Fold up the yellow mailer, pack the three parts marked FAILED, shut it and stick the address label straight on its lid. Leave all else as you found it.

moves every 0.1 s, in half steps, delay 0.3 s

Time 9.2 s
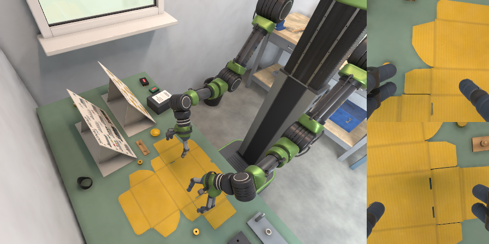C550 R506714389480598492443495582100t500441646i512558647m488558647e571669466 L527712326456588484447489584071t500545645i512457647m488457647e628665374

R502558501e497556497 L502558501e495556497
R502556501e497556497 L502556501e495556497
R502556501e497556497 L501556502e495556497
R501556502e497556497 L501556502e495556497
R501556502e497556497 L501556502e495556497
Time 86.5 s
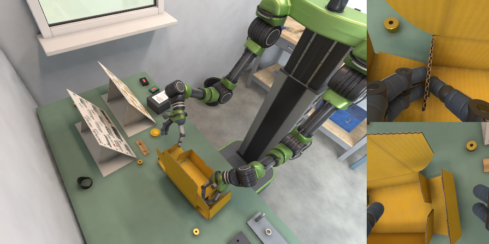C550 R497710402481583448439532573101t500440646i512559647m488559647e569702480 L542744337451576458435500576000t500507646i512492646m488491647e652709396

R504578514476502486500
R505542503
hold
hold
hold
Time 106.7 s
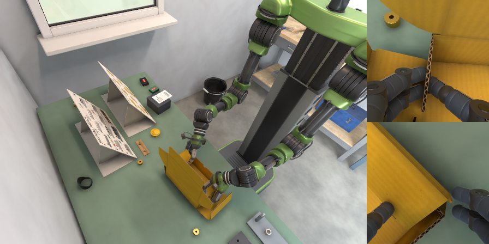C550 R524744395474594476498524597065t500453644i512535646m488535646e596711488 L543746338451576458435500576000t500506644i512492647m488491646e653709397

hold
R500510508t500508500
R501514510506500498500
R499518511
R499522513508502498500
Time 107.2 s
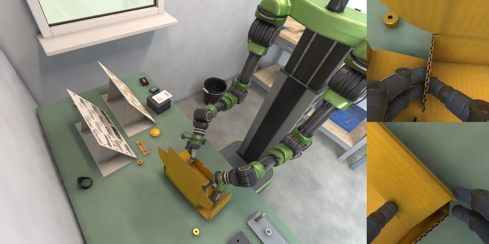C550 R524744395474593475498525597061t500457645i512536647m488535646e597711488 L543746338451576458435500576000t500506644i512492647m488491646e653709397

R499526513 L502500499
R500530515507502496500t500510500
R498532515509502495500
R498532517514502496500
R498530517516502498500t500512500i500501500
Ri500501500
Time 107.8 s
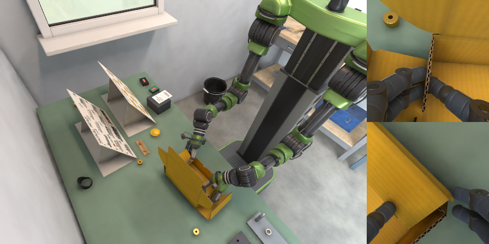C550 R524744395474594476499524597063t500455645i512535646m488535646e596711488 L543746338451576458435500576000t500506644i512492647m488491646e653709397

hold
R499530513512502497500
hold
hold
R498500501500500500500 L498500501
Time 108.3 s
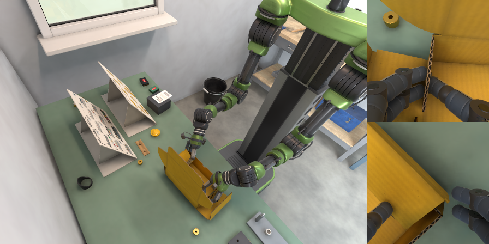C550 R524745396474594478499522597066t500451644i512535646m488535646e596711487 L543746338451576458435500576000t500506644i512492647m488491646e653709397

hold
hold
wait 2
Ri500499500 L502500499
R500508508
R501512510506500498500
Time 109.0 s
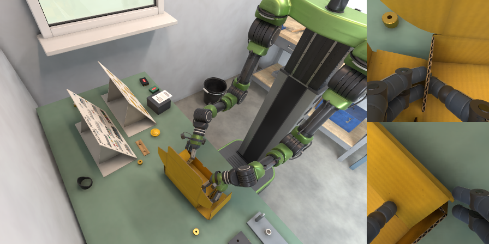C550 R524744395474594477499524597062t500456645i512535646m488535646e596711488 L542746338451576458435500576000t500506644i512492647m488491646e653709397

R501518512
R501522512508502498500 L503500497
R500526515508502498500 Li500513494
R500528515510502497500
R500532515
R500530515510502497500
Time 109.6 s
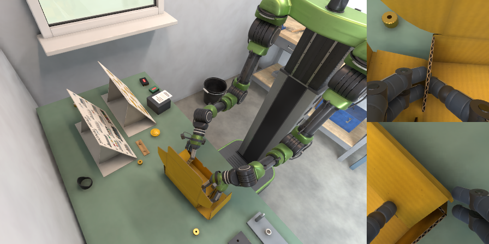C550 R524744396474594478499522597062t500455645i512535646m488535646e596711487 L543746338451576458435500576000t500506644i512492647m488491646e653709397

hold
hold
hold
R500500500500500500500 L500500500
hold
hold
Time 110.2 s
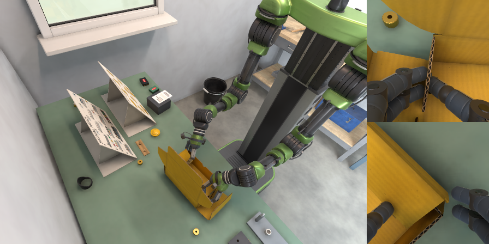C550 R524745396474594479500522598065t500452645i512535646m488535646e596711488 L543746338451576458435500576000t500506644i512492647m488491646e653709397

hold
hold
R501498502500500500500
hold
hold
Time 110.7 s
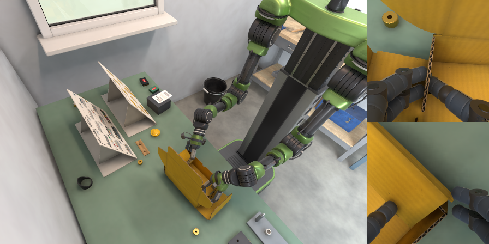C550 R524744396474594478500523597061t500456645i512535647m488535646e596711488 L543746338451576458435500576000t500506644i512492647m488491646e653709397

hold
R501502504t500506500i500498500
R501498502500500500500 L500500500
hold
R501500502i500497499
Rt500507499i500495499m500498500
R501498502
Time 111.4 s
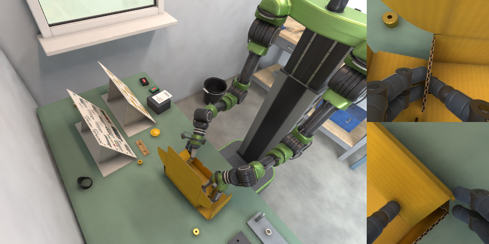C550 R524744395474594477500524597058t500460646i512536647m488535646e596711488 L543746338451576458435500576000t500506644i512492647m488491646e653709397

Ri500495499m500498500
hold
Rt500506500i500494500m500498500
hold
Rt500502500i500497500m500499500 L500506500
Rt500499500i500500499m500501500 L500516500
R501500502494496500500t500498500i500502500m500503500 L502518499
R501500502483488498500t500497500i500503500m500505500 L502518499
R498496501468482498500t500496500i500504500m500505500 L502518499
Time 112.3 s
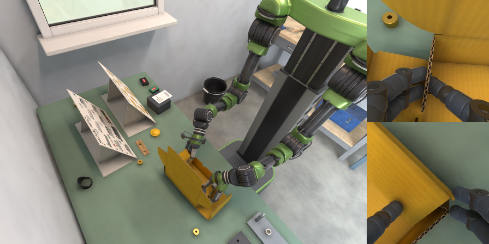C550 R524743395474594477500524597054t500463645i512536647m488532646e596711488 L543746338451576458435500576000t500506644i512492647m488491646e653709397

R498492499458482499500t500499500i500501500m500501500
R495488497451484501500t500498500i500502500m500502500
R495488495446486500500t500499500m500502500
R495490497444486500500t500502500i500497500
R496492499447488502500t500502500i500498500m500498500
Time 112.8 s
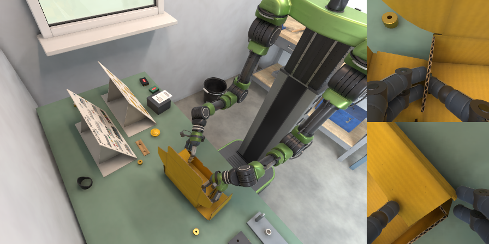C550 R524743395478589461492538592062t500459645i512540647m488536646e598711490 L542746338450576457435500576000t500506644i512492647m488491646e653709397

R496494501459490501500t500508500i500494500m500493500
R498496499473494501500t500513498i500489499m500488499
Rt500514498i500487499m500487499
R499498496t500505499i500492499m500492499
Rt500503500i500490499m500492499 Li500515493
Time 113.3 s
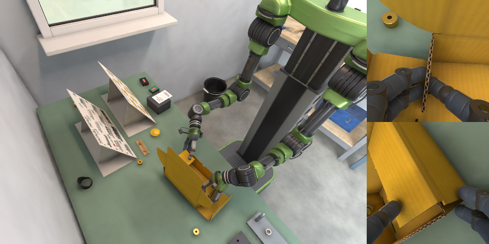C550 R523741395481572433485565574059t500463645i512541647m488537647e601712495 L542746338451576457435500576000t500506644i512492647m488491646e653709397

Rt500499501i500492500m500495500
Rt500498501i500494500m500497500
Rt500498501i500495500m500499500
Rt500497500i500496500m500501500
Rt500498500
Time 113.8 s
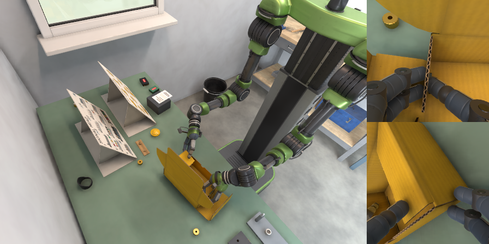C550 R523740395482569430484568572046t500470645i512537646m488529646e601712495 L542746338451575457434500576000t500505644i512492647m488491646e653709397

Ri500497500
R503500495t500499500
Ri500496500m500499500
R501502498502500499500t500505499i500492499m500495499
R500506500504500499500t500511498i500487498m500490498
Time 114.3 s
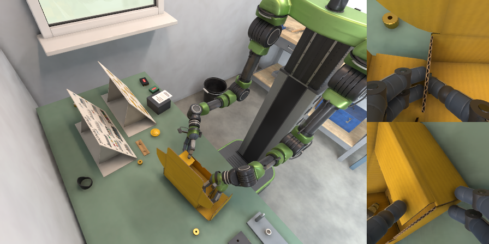C550 R523740395482569430484568572050t500467645i512538647m488530646e601712495 L542746338451576457434500576000t500505644i512492647m488491646e653709397

R501510502506500500500t500516496i500483497m500486497 L502512501
R499512504508502500500i500484498 L502508501
R500512500518502499500t500509498i500486498
R499512498529504499500t500501501i500492500m500497500
R500510494541506499500t500502501i500491499m500496500
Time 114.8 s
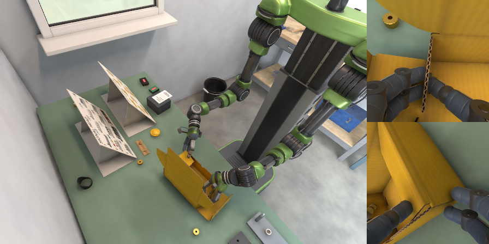C550 R522741396481571432484567573034t500477643i512533646m488524645e601712495 L542746338451576457434500576000t500505644i512491647m488491646e653709397

R500510494549508499500t500503500i500490499m500495500 L502508501
R498512494552512501500t500506499i500490499m500494500
R497512495550516501500t500507498i500490498m500495499
R495512497546518500500t500508498i500490498m500495499
R493512498541520499500t500508498i500490498m500494499
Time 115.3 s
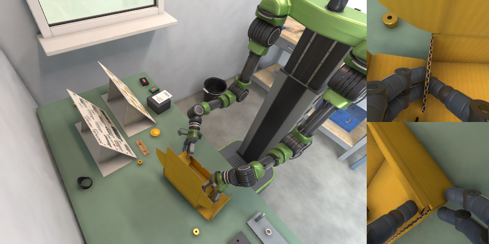C550 R522744396480583449487550586023t500481643i512526646m488517645e599711493 L542746338451576457435500576000t500506644i512492647m488491646e653709397

R492512500537522498500t500507498i500490498m500494499
R493512504531522498500t500508498i500490498m500494499
R491514506525522500500t500509497i500490498m500494499
R492514510516520500500t500510497m500494499
R493514512511518501500
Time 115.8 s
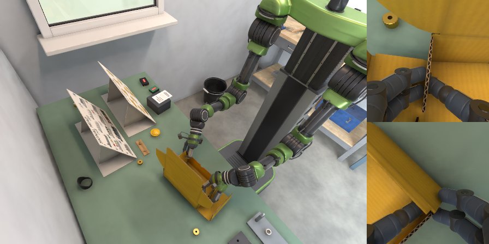C550 R521746396476594478499523597011t500487642i512519645m488510644e594710486 L542746338451576457435500576000t500506644i512492647m488491646e653709397

Rt500511496
Ri500495499
hold
R494510508
hold
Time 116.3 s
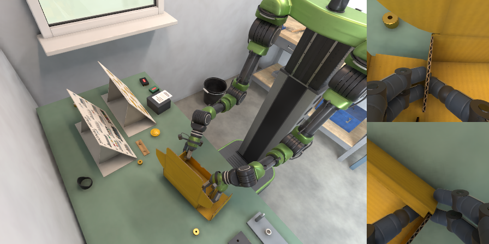C550 R520747397474596486508516598007t500487642i512514645m488507643e594710484 L542746338451576457435500576000t500506644i512492646m488491646e653709397

hold
R496510507502502499500
hold
Rt500515494i500495498m500495499 Lt500489495i500510496m500509496
Rt500520490i500491496m500491496 L501504502t500497499i500503499m500503499
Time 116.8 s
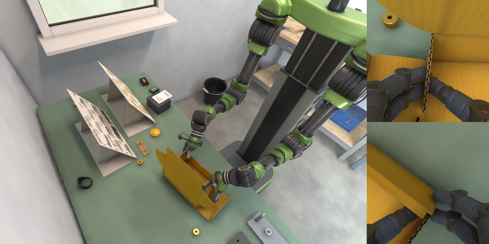C550 R520747397474596487509516598006t500487642i512514645m488507643e594710484 L542746338451576457435500576000t500506644i512492646m488491646e653709397

Ri500490496 L500500500500500500500t500501500i500499500m500499500
Rt500522488i500488495m500488495 Lt500502500i500498500m500498500
Rm500487495 L500494500t500503500i500497500m500497500
Ri500487495 L503474503t500504500i500495500m500495500
L508448506t500511500i500491500m500492500
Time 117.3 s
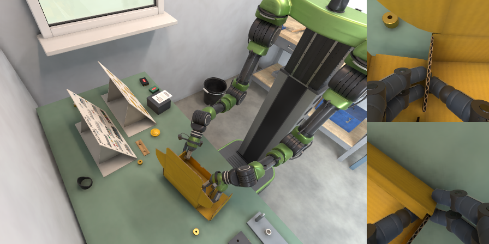C550 R520747397474596487509516598004t500489641i512513644m488507643e594710484 L542746338451576458435500576000t500508645i512491647m488490646e653709397

L513418511t500512500
L508404521499506502500t500503500i500505500m500504500
L477420545498526507500t500501500i500505500m500504500
L440450570495546514500t500501500i500505500m500505500
L408476591496558516500i500506500m500505500
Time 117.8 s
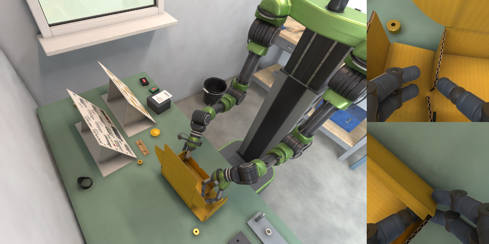C550 R520747398474596488509515598001t500491641i512513644m488506643e594710485 L543739339451576458435500576020t500520645i512482647m488483646e653709397

L391488602494560518500
L382492608496558518500i500506500m500505500
L381494611496556518500i500505499m500505500
L381494611496556518500t500501500m500505500
L381494611496558518500t500496499i500503498m500503498
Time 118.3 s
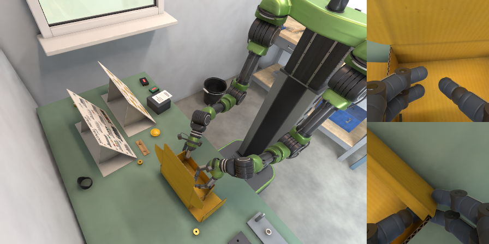C550 R520747398474596488509515598001t500491641i512513644m488505643e594710485 L530730353434570472459498591013t500521645i512492647m488490647e648708395

L382494608495564520500t500486495i500510495m500508495
L392494599495564520500t500496501i500500501m500501501
L424496570496550516500t500499502i500498502m500499502
L458496542t500501503
Lt500497501
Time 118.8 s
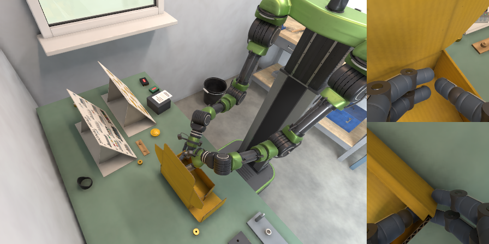C550 R520747398474596488509515598001t500491641i512513644m488505643e594710485 L507729374421561498496498600000t500513643i512500644m488498644e633702392

Lt500495500
Lt500494500
Lt500494500
Lt500495500
Lt500490495i500508497m500508497
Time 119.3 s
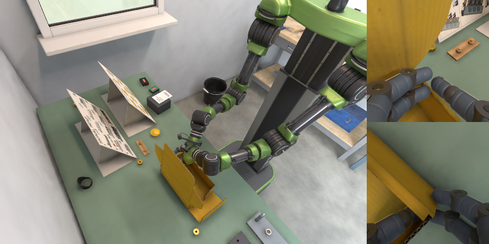C550 R520747398474596488509515598001t500491641i512513644m488505643e594710485 L500729381419557511514500599000t500511646i512496646m488496646e623696390

Rm500487494 L502498501t500483490i500514493m500514493
L504498501
Lt500488494i500510495m500510495
Lt500494497i500505497m500505497
Lt500501500i500499500m500499500
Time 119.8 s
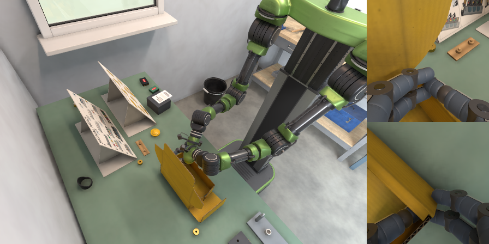C550 R520747398474596488509515598001t500491641i512513644m488505643e594710485 L500729381419557511514500599000t500504644i512499646m488499645e623696390

Lt500502500
Lt500501500
hold
L493504506500508500500
L483514515499522498500
L482522517499528498500
L487524514
L494524508t500499500
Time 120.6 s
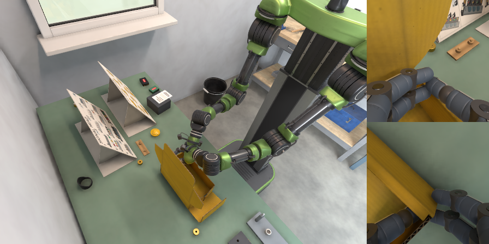C550 R520747398474596488509515598001t500491641i512513644m488505643e594710485 L500729381419557512514500599000t500506644i512497646m488497646e623696390

L499522502
L502522501
L504524501
L504530501
L504534501i500501500m500500501
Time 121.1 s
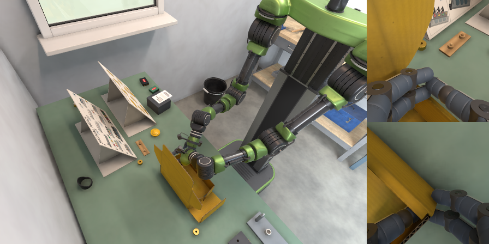C550 R519747398474596488509515598001t500491641i512512644m488505643e594710485 L497733383421557521526500597000t500506644i512497646m488498645e616691387

L505538503
L505542505
L505544505
L507546504m500498502
L507548504
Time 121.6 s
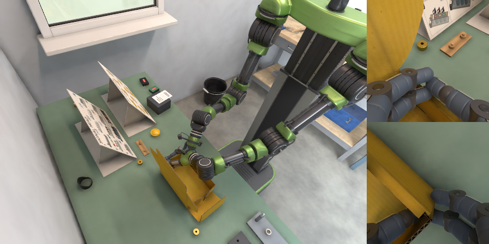C550 R520747398474596488509515598000t500492640i512511644m488505643e594710485 L497733383420556521526501596000t500506644i512497646m488499644e616690386

hold
Lt500499500
hold
Lt500499499m500496503
Lt500499499
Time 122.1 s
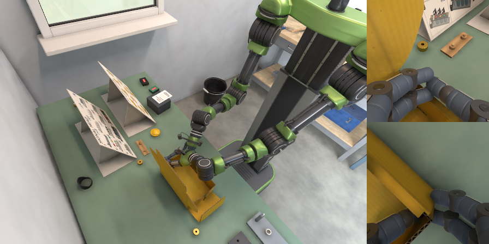C550 R520747398474596488509515598000t500492640i512511644m488505643e593710484 L497734383419555521526502596000t500507645i512498646m488501643e615690386

Rt500518490i500489496
L510548506
L510552506t500499500
L510554506m500495504
hold
Lt500499500
hold
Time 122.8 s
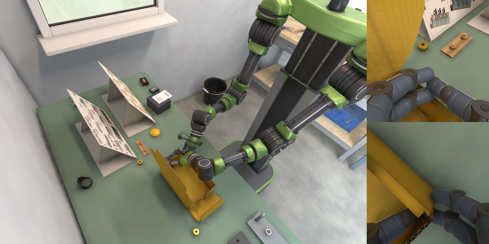C550 R520747398474596488509515598000t500492640i512511644m488505643e593710484 L496734383419555521526502597000t500507644i512498646m488501642e615690386

Lt500500499
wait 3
Lt500499500
Rt500513494i500493498m500491495
Rt500507497i500498500m500495498 Lm500494505
Rt500504499i500501501m500498499
Rt500502500i500502502m500499500 Lm500493505
Rt500500501i500503502m500501501
Rt500499501i500503501m500502501 Lt500499500
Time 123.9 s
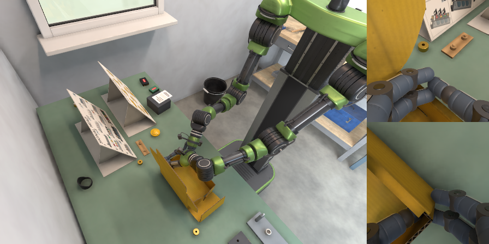C550 R520747398474596488509515598000t500492641i512512644m488505643e593710484 L496734382419555521526502597000t500509644i512498646m488502641e615689386

Rt500501500i500499500m500501501 Lt500499500
Rt500501500i500499500 Lt500500499
Rt500499501i500496499 Lt500500499m500493505
Ri500497499 Lt500500499
Ri500498499 Lt500500501
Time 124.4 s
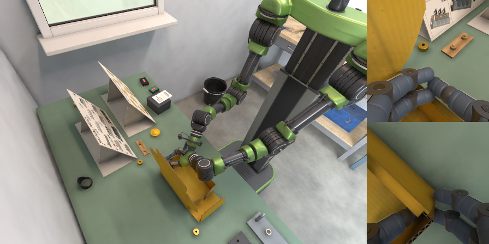C550 R520747398474596487509515598003t500491642i512515646m488506644e594710485 L496734382419555521526502597000t500508644i512498646m488502641e615689386

L512558507t500500501
Rt500501500 L512562507
hold
Ri500499500
Rm500500501
Rt500500501i500501500m500501501
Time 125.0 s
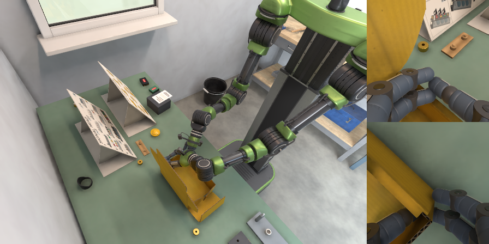C550 R520748398474596488509515598003t500489643i512513646m488507645e594710485 L496734382419555521526502596000t500509644i512498646m488502640e614689386

hold
Rt500501500
Rt500501500i500498500
Rt500500499
hold
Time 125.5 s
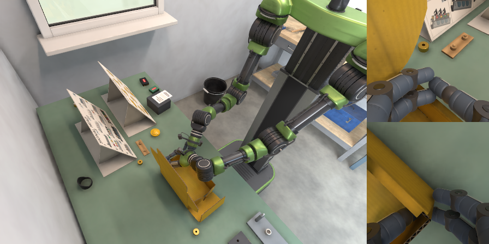C550 R520747398474596488509515598004t500489644i512514646m488507646e594710485 L496734382419555521526502597000t500510644i512498646m488503640e614689386

Ri500498500m500499500 Lt500499499
Rt500501500
Rt500501500i500499500m500499500
Rt500499500i500501500m500501500 Lt500499500
Rt500498500i500503500m500503500
Rt500496500i500504500m500505500
Rt500495500i500505500m500506500
Rt500487501i500512500m500516501
Rt500487501i500511500m500517501
Rt500490501
hold
Rt500497500
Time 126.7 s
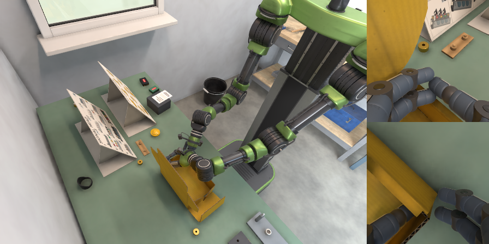C550 R520747398474596488509515598024t500479645i512522647m488518646e594710485 L496734382419555521526502597000t500510644i512498646m488503640e614689386

hold
Rt500499500
hold
L513554509m500494505
L507520504501500496500t500501500i500498500m500491506
L507480502499500498500t500505501i500492501m500485507
L523450502500500500500t500508501i500488501m500481507
L546424500m500481507
